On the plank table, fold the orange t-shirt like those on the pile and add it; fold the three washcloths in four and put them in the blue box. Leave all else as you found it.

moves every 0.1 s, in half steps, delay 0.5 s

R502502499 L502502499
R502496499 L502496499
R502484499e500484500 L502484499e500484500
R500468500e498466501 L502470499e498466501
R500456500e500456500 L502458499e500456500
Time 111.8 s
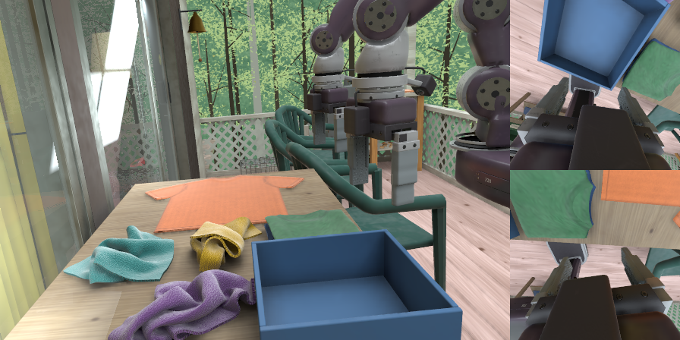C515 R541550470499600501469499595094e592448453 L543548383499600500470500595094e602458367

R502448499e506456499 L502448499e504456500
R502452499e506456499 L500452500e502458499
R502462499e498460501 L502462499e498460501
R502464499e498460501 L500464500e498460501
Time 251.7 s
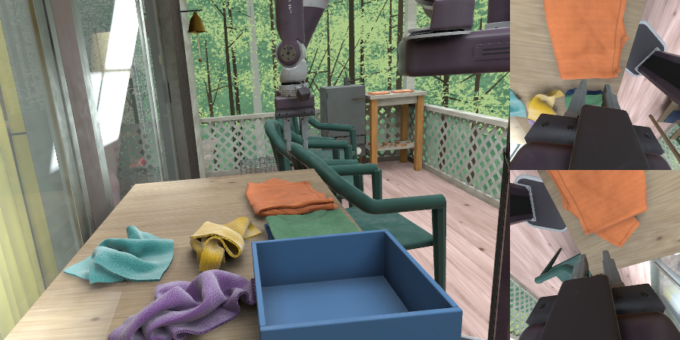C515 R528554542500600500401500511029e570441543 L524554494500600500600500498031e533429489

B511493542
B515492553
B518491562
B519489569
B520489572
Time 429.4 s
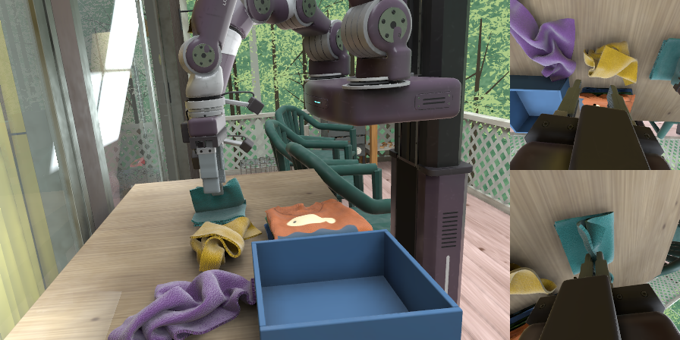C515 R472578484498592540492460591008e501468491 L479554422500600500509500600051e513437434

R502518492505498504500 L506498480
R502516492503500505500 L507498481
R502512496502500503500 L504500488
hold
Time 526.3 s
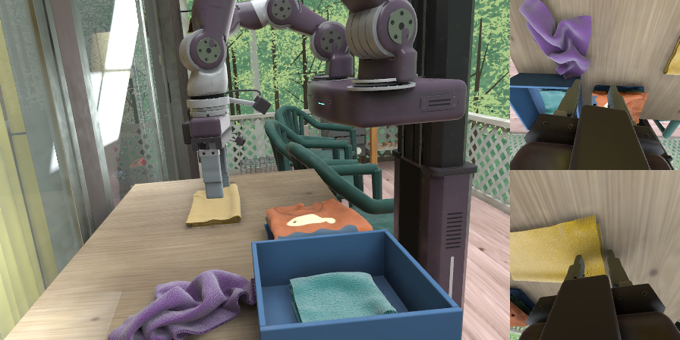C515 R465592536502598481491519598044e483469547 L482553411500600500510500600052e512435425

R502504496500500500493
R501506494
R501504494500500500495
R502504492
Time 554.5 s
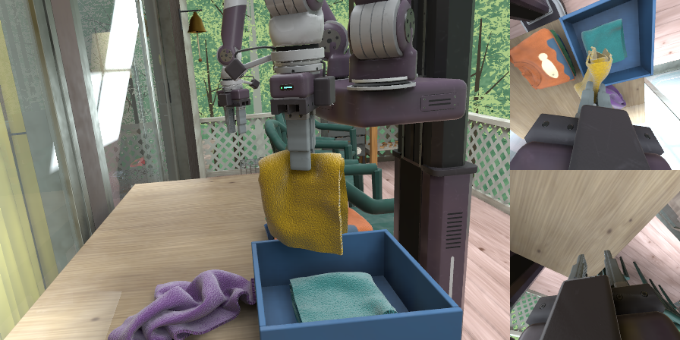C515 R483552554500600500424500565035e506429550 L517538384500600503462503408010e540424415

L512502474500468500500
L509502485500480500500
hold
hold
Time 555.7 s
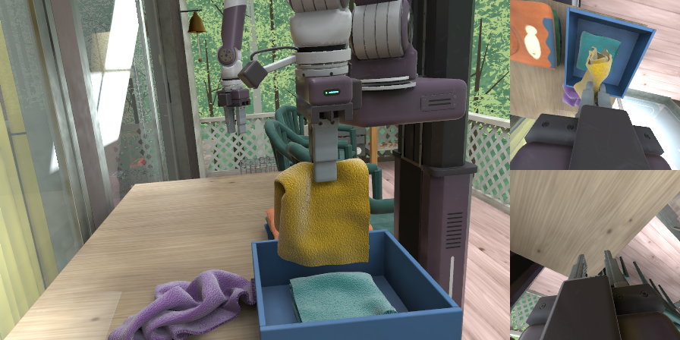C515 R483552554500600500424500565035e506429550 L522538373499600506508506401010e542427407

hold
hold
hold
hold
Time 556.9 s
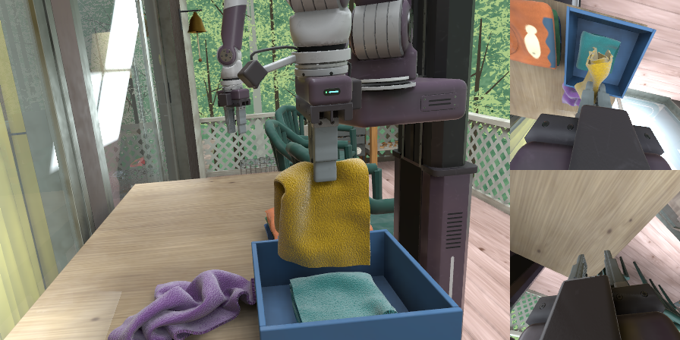C515 R483552554500600500424500565035e506429550 L522538373499600506508506401010e542427407

L502548511499498498500
L502546511
L502544511
L499530514501500502500
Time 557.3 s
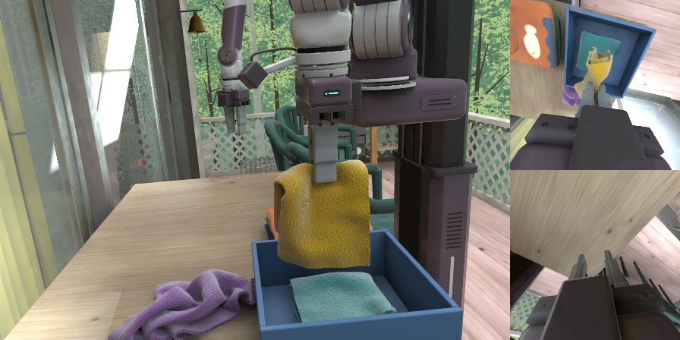C515 R483552554500600500424500565035e506429550 L522540374499600506508506401010e542428407

L499518522504500502500
L500510526506498501500
L499510524507498500500
L498510523
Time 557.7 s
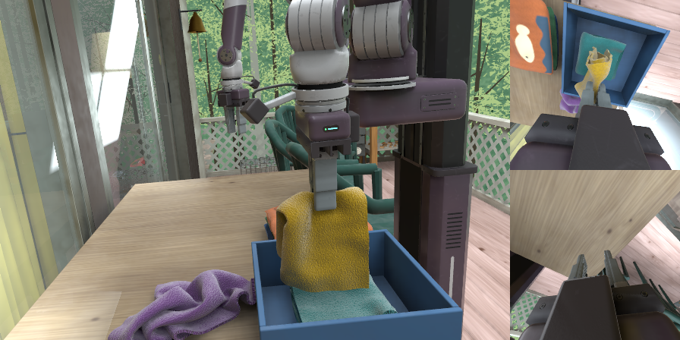C515 R483552554500600500424500565035e506429550 L522550376500600506509506401010e538433402

L498512520506500501500
L501514506507500500500
L502518492507498500500
L502520485506498501500
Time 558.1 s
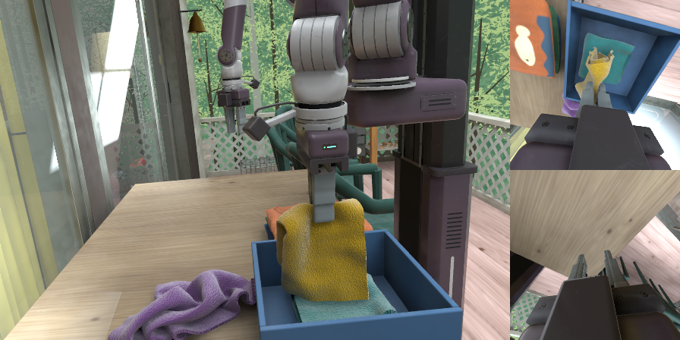C515 R483552554500600500424500565035e506429550 L522555380499600508509508401010e537436401

L504520483506500501500
L504518483506500501500
L503518482
L502520480503498501500
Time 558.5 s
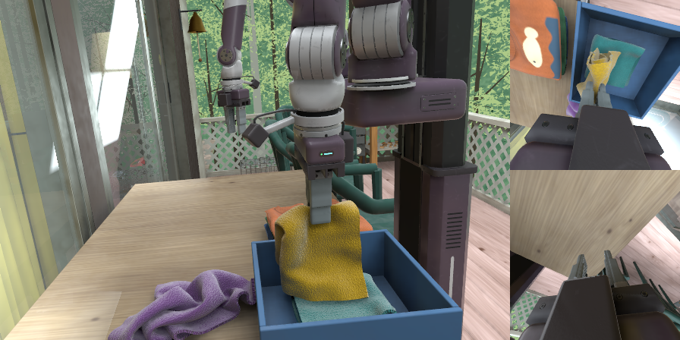C515 R483552554500600500424500565035e506429550 L521558383499599512509512401010e536437400

L502520480
L504522479
L504522479500500500500
L504522479503500501500
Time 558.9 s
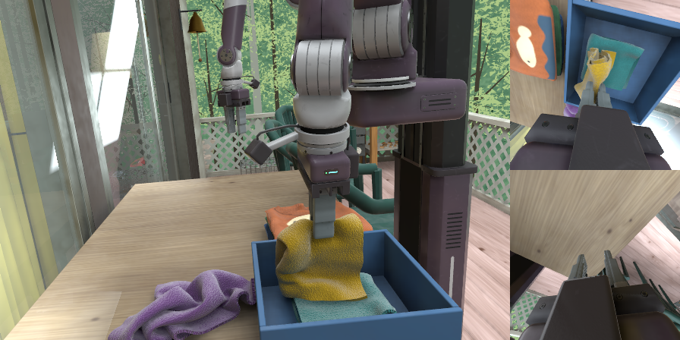C515 R483552554500600500424500565035e506429550 L522562379499599517509517402010e536442395

L502522480
L503522482
L504520483
L502520485
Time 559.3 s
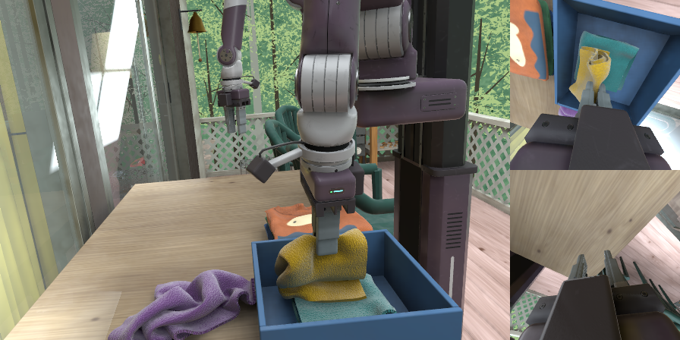C515 R483552554500600500424500565035e506429550 L522566375499598518509518402010e536447391

L502520485
L502518485
L502518487
L503518489
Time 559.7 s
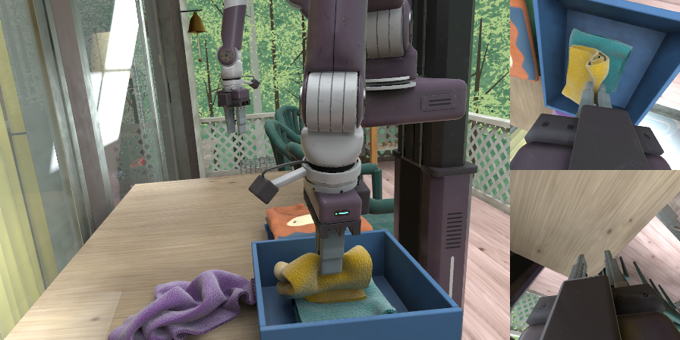C515 R483552554500600500424500565035e506429550 L522571370499598519509519402010e536452387

L502518492498500501500
L500518493497500499500
L501518494
L503518493
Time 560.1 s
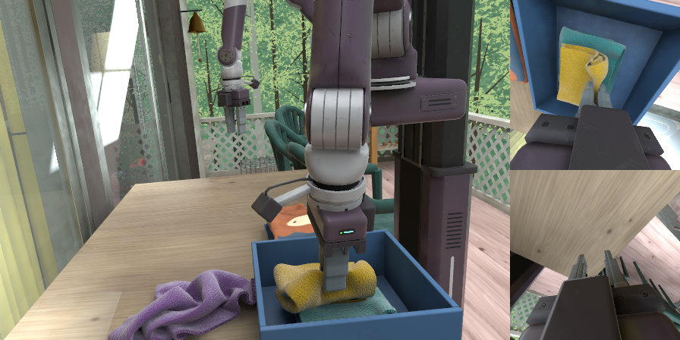C515 R483552554500600500424500565035e506429550 L523575366498598519509519402010e536457384

L503516493498500501500
L501510497
L500504500
hold
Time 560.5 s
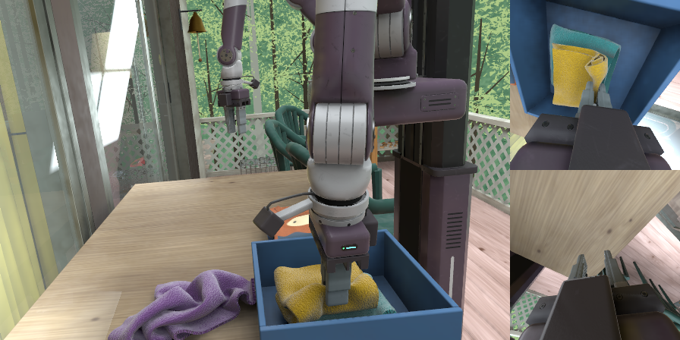C515 R483552554500600500424500565035e506429550 L523578364499598518509518402010e536461382

hold
L502506499497500499500
L501510497496500500509
L501508497496500500500
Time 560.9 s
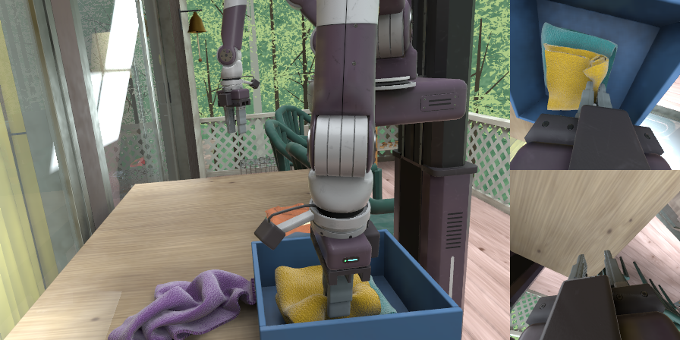C515 R483552554500600500424500565035e506429550 L523581363499598518509518402010e536463381

L501502497494500499510
L502500499494500499506
L502500499496500500505
L501500497496500500500
L501500497494500499509
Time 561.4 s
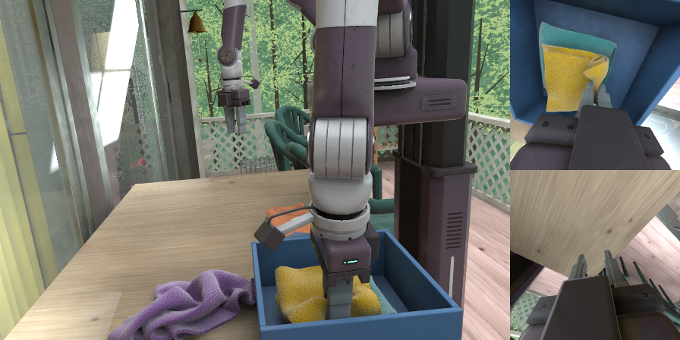C515 R483552554500600500424500565035e506429550 L523582363499599516508516402012e536464381

L501498497494500499500
L501498497496500500500
L503500493493500500500
L503502489490500499500
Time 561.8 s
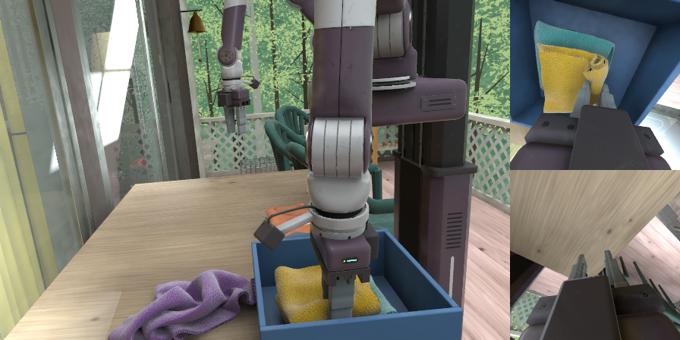C515 R483552554500600500424500565035e506429550 L523582362499599513508513401027e536463382

L502502487487500498500
L501498486487502498500
L501486490
L501474497
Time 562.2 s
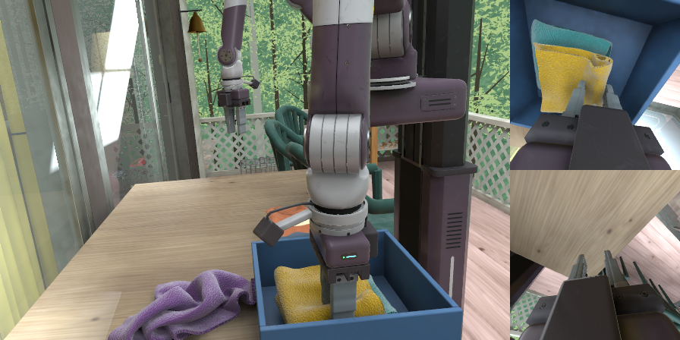C515 R483552554500600500424500565035e506429550 L523582361499600509509509401036e535462382

L503468501
L501466502
L496462509500502500500
L493458516500504500500
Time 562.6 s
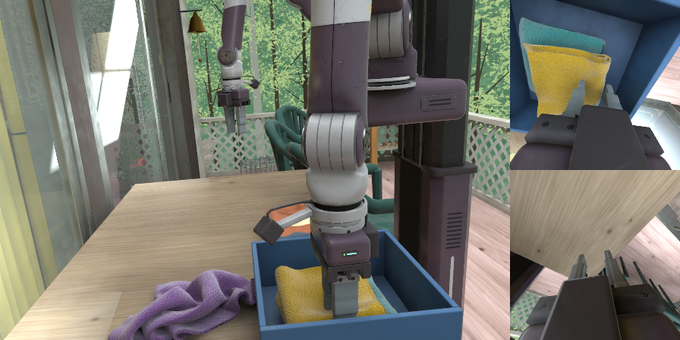C515 R483552554500600500424500565035e506429550 L523582358500600501508501400036e535461383

L492456521500506500500
L492456521500506500500
L491458520500506500500
L491456520502508499500
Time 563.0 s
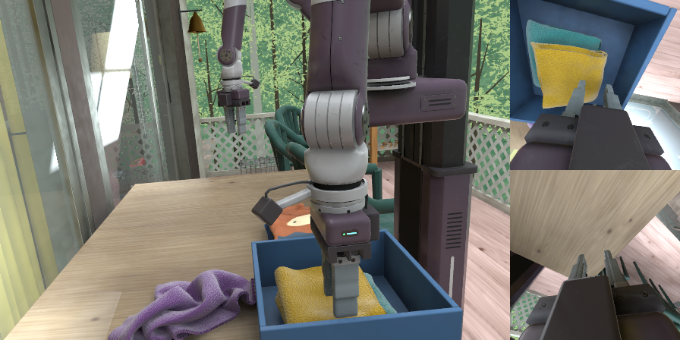C515 R483552554500600500424500565035e506429550 L524575358500600500508500400036e536455385

L485456521503514501500
L479456523503522501500
L476456522500524500500
L478460521500524500500
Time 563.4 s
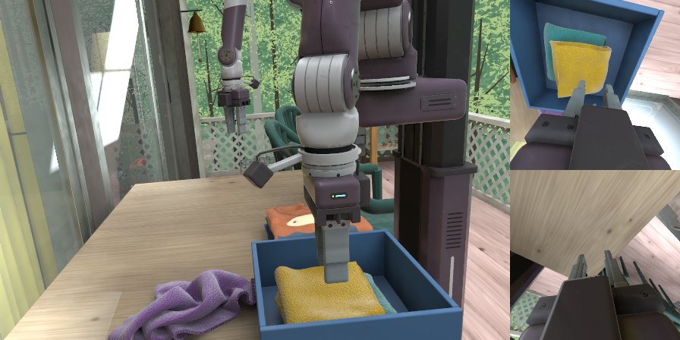C515 R483552554500600500424500565035e506429550 L522565362500600499504499400036e536447391

L487476513
hold
hold
L502502499
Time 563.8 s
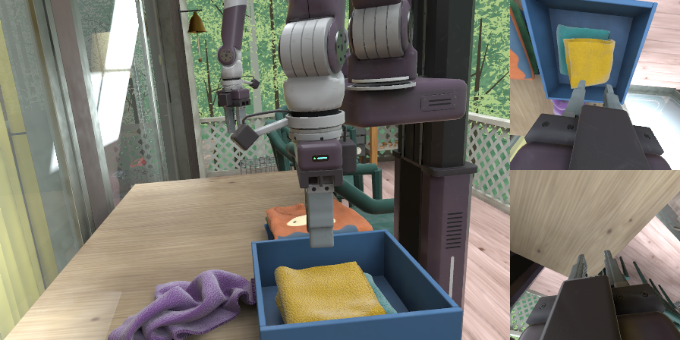C515 R483552554500600500424500565035e506429550 L518555366500600500493500400036e536439398

R501502497500498500500 L499500503500504500500
R497508472500490500500 L488500519500514500500
R490512442501482497500 L474502535500524500500
R486514428501478497500 L467502542500530500500
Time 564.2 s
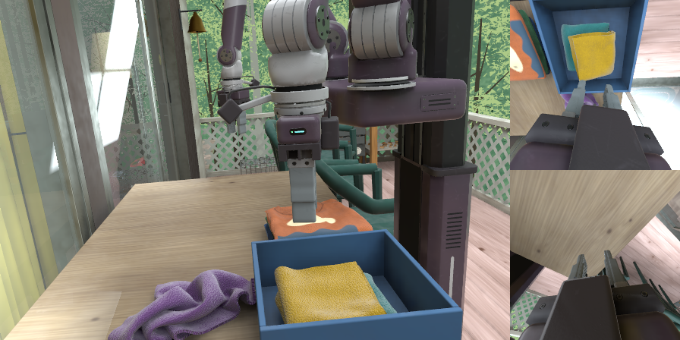C515 R483552554500600500424500565035e506429550 L515549369500600499483499402036e535435402

R484512428499478498500 L464502541501530502500
R486512428496478498500 L468502543503530501500
R486514428496478498500 L468500543502530499500
R486514428497478499500 L468500543500530500500
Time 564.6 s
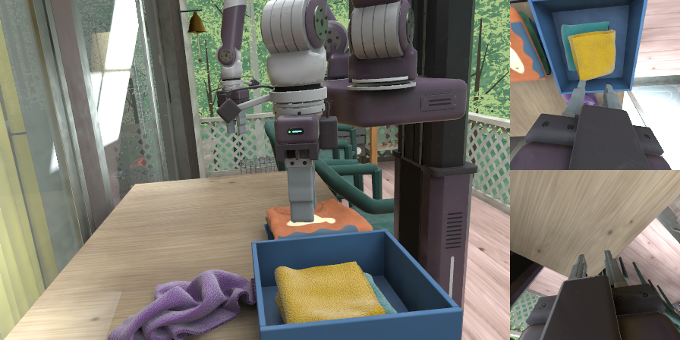C515 R482552551500600500422500563035e506429549 L514549371500600499478499402036e535434403

R486512428499478498500 L467502542501530502500
R485512427499478498500 L467502542501530502500
R487514426496478498500 L468500543503530501500
R486514428496478498500 L468500543503530501500
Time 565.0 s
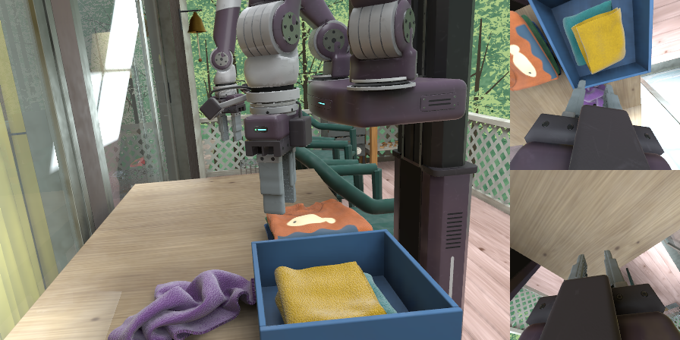C515 R479555536503600500413502549035e502432538 L507550380500600500457500410036e530434408

R486512428496476498500 L467500542501528502500
R485512427497476499500 L467502542501528502500
R485512427499478498500 L467502542501530502500
R487514426498478497500 L468500543500530500500
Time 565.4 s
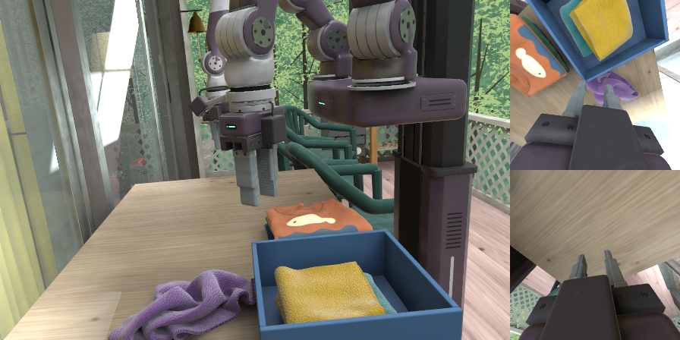C515 R476557520504600501406503534035e500436527 L499549389500600499438500422036e525433413

R486514428496478498500 L468500543500530500500
R486514428497478499500 L467500542503530501500
R485512427497478499500 L467500542503530501500
R485512427496478498500 L467500542501530502500
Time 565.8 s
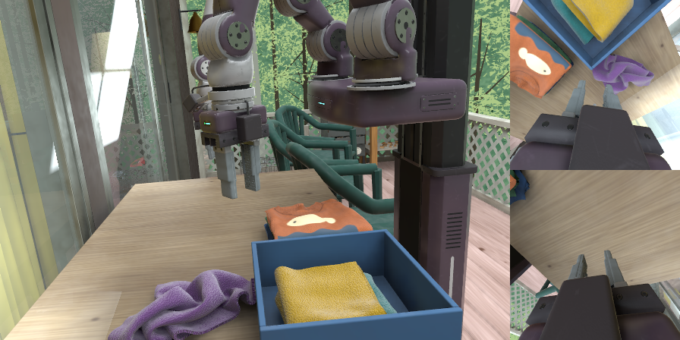C515 R473560504506600501402506517035e499441517 L492549398500600500422500437036e521433419

R489512432496480498500 L470502539501528502500
R493508458497486499500 L482502525
L496500509500504500500
hold
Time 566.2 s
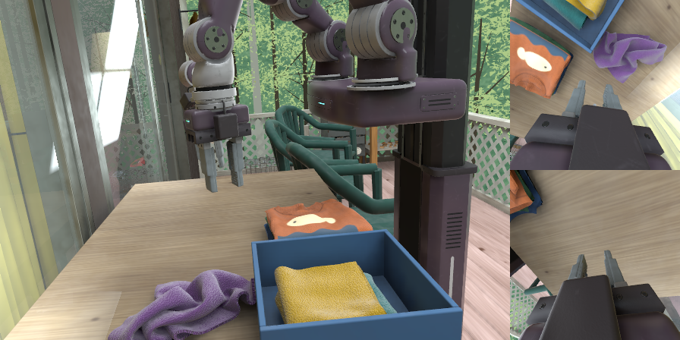C515 R470563488508600502400508501035e498447508 L484549407500600500410500457036e517434424

R503500501
hold
hold
R501502502
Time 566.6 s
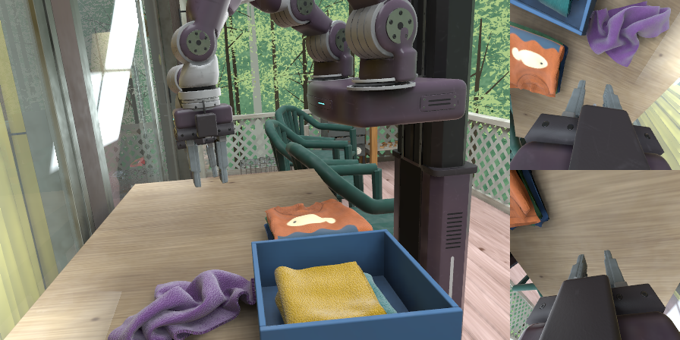C515 R467565475509600502401509487035e498454501 L478549415500600500403500474036e514434429

hold
hold
R501502502
hold
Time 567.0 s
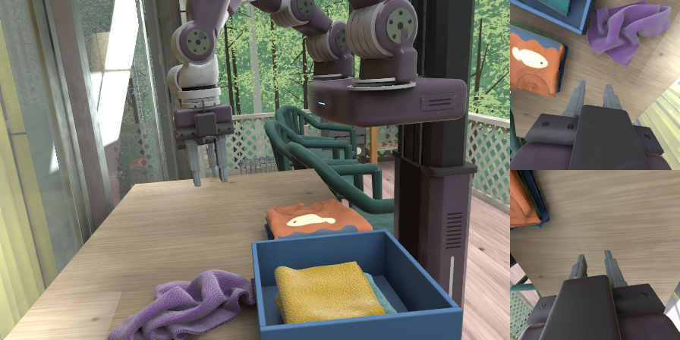C515 R467565475509600501401509487035e498454501 L478549415500600500403500475036e514434429

hold
B501503500
B503511500
B505523500
B507535500
B510546500
B512554499
B513558499
